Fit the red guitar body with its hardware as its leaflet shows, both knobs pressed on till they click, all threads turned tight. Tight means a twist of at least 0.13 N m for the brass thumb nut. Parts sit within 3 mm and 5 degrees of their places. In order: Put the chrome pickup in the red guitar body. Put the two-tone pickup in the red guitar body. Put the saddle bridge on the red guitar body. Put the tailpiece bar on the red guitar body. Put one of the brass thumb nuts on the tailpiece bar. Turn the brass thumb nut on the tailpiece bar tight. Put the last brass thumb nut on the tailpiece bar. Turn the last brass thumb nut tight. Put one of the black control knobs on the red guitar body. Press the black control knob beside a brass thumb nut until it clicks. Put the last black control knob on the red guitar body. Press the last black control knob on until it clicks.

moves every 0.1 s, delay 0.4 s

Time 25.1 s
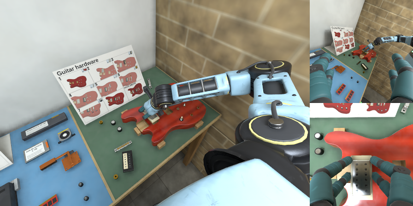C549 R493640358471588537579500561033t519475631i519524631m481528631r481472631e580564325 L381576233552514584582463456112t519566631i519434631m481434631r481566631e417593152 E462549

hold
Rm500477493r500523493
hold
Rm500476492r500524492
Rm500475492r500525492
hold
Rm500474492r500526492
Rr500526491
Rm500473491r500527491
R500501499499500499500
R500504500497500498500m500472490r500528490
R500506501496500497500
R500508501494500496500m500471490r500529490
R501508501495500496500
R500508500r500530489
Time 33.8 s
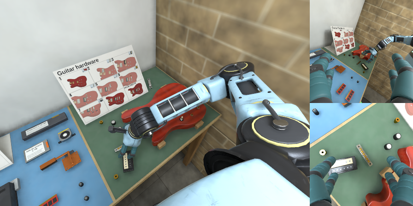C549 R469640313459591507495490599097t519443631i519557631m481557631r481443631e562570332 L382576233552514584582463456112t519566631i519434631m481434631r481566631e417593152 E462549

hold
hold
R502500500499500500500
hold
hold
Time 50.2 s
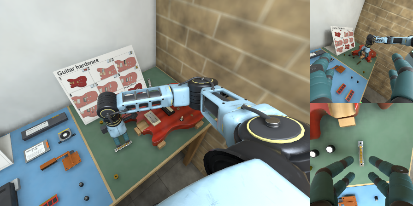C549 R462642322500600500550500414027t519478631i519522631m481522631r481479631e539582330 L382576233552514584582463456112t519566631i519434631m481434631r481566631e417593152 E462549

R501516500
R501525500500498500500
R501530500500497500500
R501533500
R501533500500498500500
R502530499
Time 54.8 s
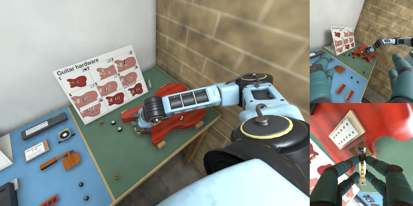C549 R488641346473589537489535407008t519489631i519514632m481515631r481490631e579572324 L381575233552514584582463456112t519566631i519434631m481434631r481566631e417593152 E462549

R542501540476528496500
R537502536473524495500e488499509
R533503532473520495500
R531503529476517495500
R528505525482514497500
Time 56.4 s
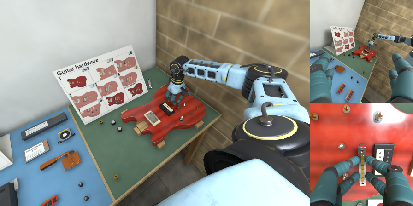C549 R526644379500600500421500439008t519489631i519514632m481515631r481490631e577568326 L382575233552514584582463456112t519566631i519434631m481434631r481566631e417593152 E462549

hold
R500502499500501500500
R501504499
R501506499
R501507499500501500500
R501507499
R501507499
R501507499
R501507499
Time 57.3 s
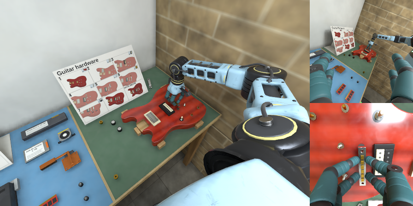C549 R526645379500600500420500440008t519489631i519514632m481515631r481490631e577569326 L382575233552514584582463456112t519566631i519434631m481434631r481566631e417593152 E462549

R500507499
R500507499
hold
hold
hold
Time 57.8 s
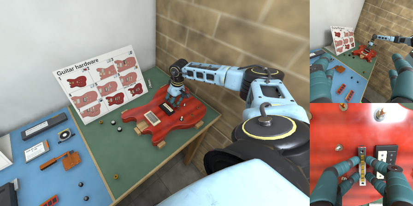C549 R526648379500600500420500440008t519489631i519514632m481515631r481490631e576570326 L382575233552514584582463456112t519566631i519434631m481434631r481566631e417593152 E462549

Rt500507497i500488495m500490497r500510496
Rt500502499i500496499m500497499r500503499
Rt500499500i500501500m500501500r500499500
Rt500497500i500503500m500503500r500497500
Rt500495500i500505500m500505500r500495500
Rt500492500i500506500m500507500r500493500
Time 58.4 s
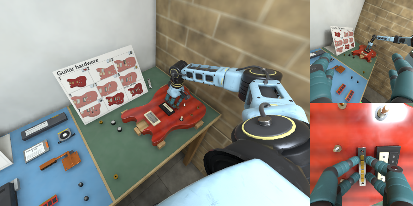C549 R526650379500600500420500440009t519489631i519514632m481515631r481489631e576570326 L382576233552514584582463456112t519566631i519434631m481434631r481566631e417593152 E462549

Rt500494500i500503500m500503500
Rt500497500m500499500
Rm500498500
Rt500501500
Ri500499499
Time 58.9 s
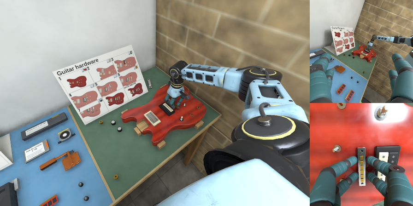C549 R526650379500600500420500440021t519482631i519519632m481521631r481483631e576570326 L382575233552514584582463456112t519566631i519434631m481434631r481566631e417593152 E462549

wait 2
R501489500t500496500i500504500m500504500r500496500
R499479500500502500500
R490470501500510500500
R479468502500520500500
R471472504500529500500
R467479505500532501500
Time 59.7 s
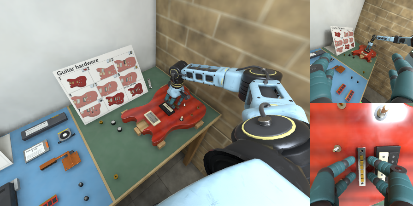C549 R526648379500600500420500440025t519479631i519520631m481521631r481479631e576569326 L382575233552514584582463456112t519566631i519434631m481434631r481566631e417593152 E462549

R469487505500529501500
R474493504500522500500
R483496503501514500500
hold
hold
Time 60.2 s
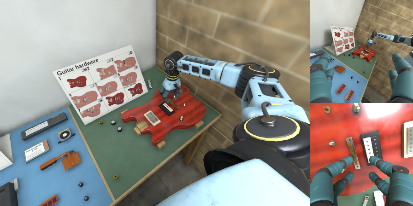C549 R517638381500600500406500467030t519477631i519523631m481523631r481477631e571570329 L382576233552514584582463456112t519566631i519434631m481434631r481566631e417593152 E462549

R500500499
hold
hold
hold
hold
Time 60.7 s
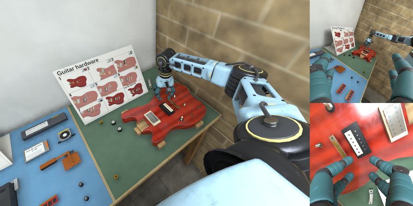C549 R511637382500600501401500483030t519477631i519523631m481523631r481477631e567571330 L382575233552514584582463456112t519566631i519434631m481434631r481566631e417593152 E462549

R501499499 B506497500
B516492500
B528486500
B538481500
B547477500
B553474500
B556473501
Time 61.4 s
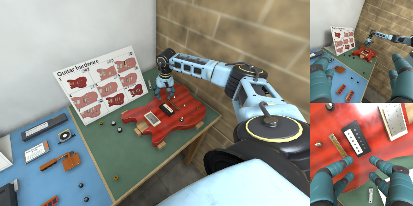C549 R511636383500600501402500483030t519477631i519523631m481523631r481477631e566571334 L381576234552513585582463456112t519566631i519434631m481434631r481566631e416593157 E462549

B556473501
B553475500
B547477500
B539481500
B529486500
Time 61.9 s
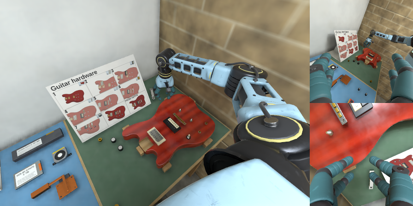C549 R511637382500600500402500483030t519477631i519523631m481523631r481477631e566571333 L381576233552514584582463456112t519566631i519434631m481434631r481566631e416592155 E462549

B517491500
hold
hold
hold
hold
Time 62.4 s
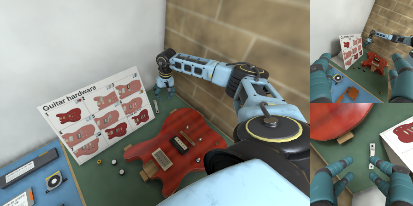C549 R512637381500600500401500483030t519477631i519523631m481523631r481477631e568570328 L382575232552514584582463456112t519566631i519434631m481434631r481566631e417593151 E462549

hold
hold
hold
hold
hold
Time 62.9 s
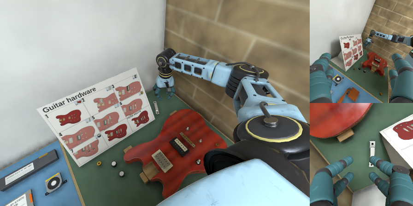C549 R511636382500600501402500483030t519477631i519523631m481523631r481477631e567571331 L382575233552514584582463456112t519566631i519434631m481434631r481566631e417593153 E462549

hold
hold
R496507502
R492514504
R487522507
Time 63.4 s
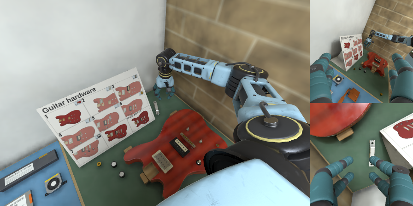C549 R512637382500600501402500483030t519477631i519523631m481523631r481477631e567571330 L382575233552514584582463456112t519566631i519434631m481434631r481566631e417593152 E462549

R483527508
R481531509500500500500
R481532509
R485534508
R489534506
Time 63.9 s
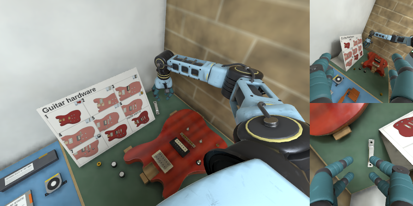C549 R509641383500600500401500483030t519477631i519523631m481523631r481477631e562573331 L382575233552514584582463456112t519566631i519434631m481434631r481566631e417593152 E462549

R494531503
R497527500
R500521499
R500515499
R501508500
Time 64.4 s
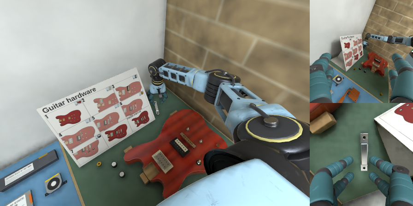C549 R502655387500600499401500483030t519477631i519523631m481523631r481477631e550579331 L382576233552514584582463456112t519566631i519434631m481434631r481566631e417593152 E462549

hold
hold
hold
Rt500506500i500495500m500495500r500506500
hold
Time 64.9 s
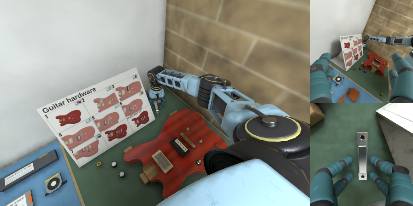C549 R502662387500600500401500483030t519477631i519523631m481523631r481477631e547581330 L382576233552514584582463456112t519566631i519434631m481434631r481566631e417593152 E462549

Ri500495500m500495500
Rt500507499i500495500m500495500r500506500
Rt500507499i500499500m500495500r500506500
Rt500507499m500495500
Rt500506500m500495500r500501500
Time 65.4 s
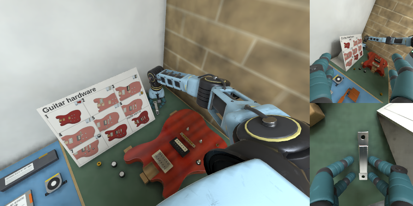C549 R502662387500600500402500483024t519479632i519519631m481519631r481482631e546581330 L382576233552514584582463456112t519566631i519434631m481434631r481566631e417593152 E462549

Rt500502499i500496498m500496498r500505498
Rt500504498i500489497m500490496r500512496
Rt500507496i500484494m500485494r500517493
Rt500508497m500485494r500517493
Rm500486494
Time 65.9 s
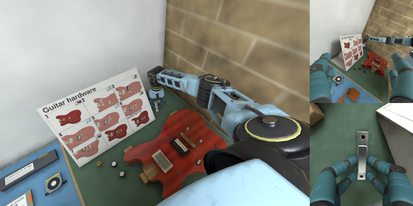C549 R502662387500600500402500483016t519486631i519518631m481516632r481484632e546581331 L382576233552514584582463456112t519566631i519434631m481434631r481566631e417593153 E462549

Rt500508497i500487495r500515494
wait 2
R501494499
R502485500
R504472501
R506462501500499500500
R512454502499496500500
R519451504499494500500
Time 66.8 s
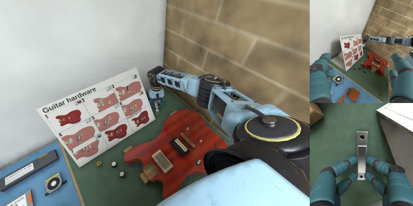C549 R502661387500600500401500483013t519486631i519515631m481514631r481485631e547581330 L382576233552514584582463456112t519566631i519434631m481434631r481566631e417593152 E462549

R524453506499492500500
R525459507499492500500
R523468506499493500500
R518475505499494501500
R512484502
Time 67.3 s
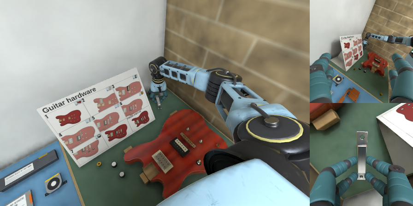C549 R506646388500600500402500479013t519486630i519515631m481514631r481485631e556574332 L382576233552514584582463456112t519566631i519434631m481434631r481566631e417593152 E462549

hold
hold
hold
hold
B497503500
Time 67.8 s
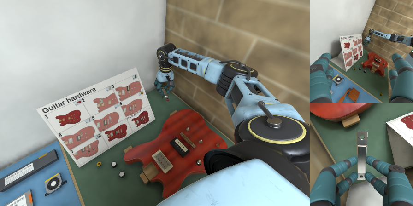C549 R513635391499600500404499471013t519486630i519515631m481514631r481485631e562570332 L382575233552514584582463456112t519566631i519434631m481434631r481566631e417593152 E462549

B489510500
B477520500
B465530500
Rr500516493 B458536500
B456538500
B459536500
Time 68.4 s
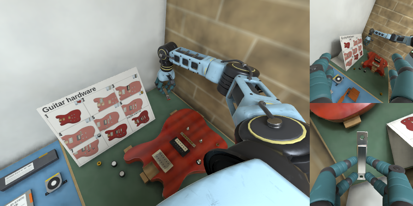C549 R513635389499600499404499470013t519486630i519515631m481514631r481485631e562570327 L382575233552515584582463456112t519566631i519434631m481434631r481566631e417592147 E462549

B465530500
B476521499
B489510500
hold
hold
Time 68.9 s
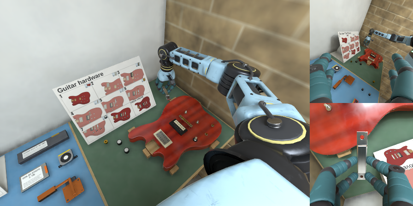C549 R513633391499600500404499470013t519486630i519515631m481514631r481486631e561570332 L382576234552513585582463456112t519566631i519434631m481434631r481566631e417593152 E462549

hold
hold
hold
hold
hold
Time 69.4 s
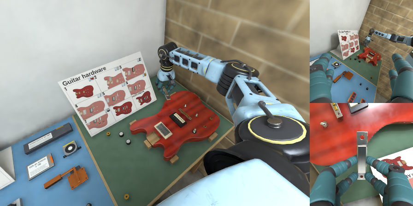C549 R513635390499600499404499470013t519486630i519515631m481514631r481486631e561570331 L382575233552514584582463456112t519566631i519434631m481434631r481566631e417592151 E462549

hold
R501488500
R503478498501500500500
R512479492506497501500
R524491485511494502500
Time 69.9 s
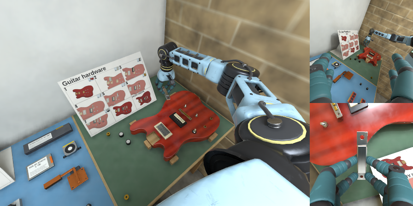C549 R513634391499600499404499470013t519486630i519515631m481514631r481486631e562570332 L382576233552514584582463456112t519566631i519434631m481434631r481566631e417593152 E462549

R537507477514490501500
R546518472514486500500
R553525468509483498500
R555527467502481496500
R549525470493483496500
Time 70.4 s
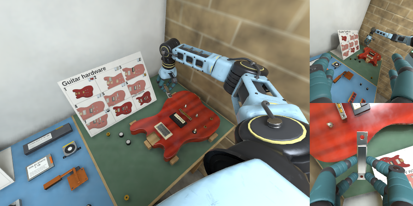C549 R517629388498600507406501467013t519486630i519515631m481514631r481486631e574567328 L382576233552514584582463456112t519566631i519434631m481434631r481566631e417593152 E462549

R541521476486486497500
R533517482485490498500
R526514486488493499500
R518508491493496499500
R509504494
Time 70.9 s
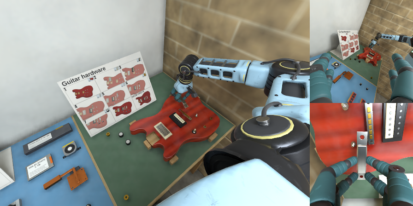C549 R537639377499599513416506447013t519486630i519515631m481514631r481486631e589559319 L381575233552514584582463456112t519566631i519434631m481434631r481566631e416593152 E462549

hold
hold
hold
hold
R501500498500498500500
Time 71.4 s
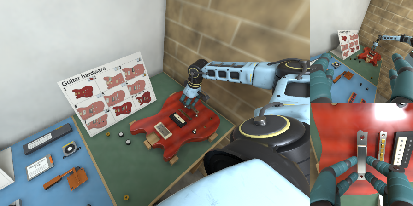C549 R545643372500600500420500440013t519486630i519515631m481514631r481486631e590559318 L381575233552514584582463456112t519566631i519434631m481434631r481566631e416593152 E462549

R502502497500496500500
R502505497500496500500
R501506498
R501507499
R500508499
R500508499
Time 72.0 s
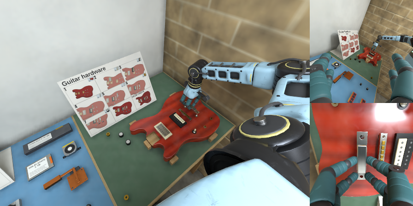C549 R545644372500600500422500438013t519486630i519515631m481514631r481486631e590559318 L381575233552514584582463456112t519566631i519434631m481434631r481566631e417593152 E462549

R500508499
R501508499
R501508499
hold
R500503499
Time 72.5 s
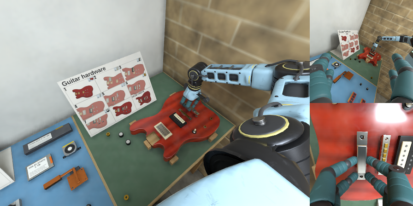C549 R545647372500600500423500437013t519486630i519515631m481514631r481486631e589560318 L381575233552514584582463456112t519566631i519434631m481434631r481566631e417593152 E462549

hold
hold
Rr500515494
hold
Rt500504498i500494498m500493497r500508497
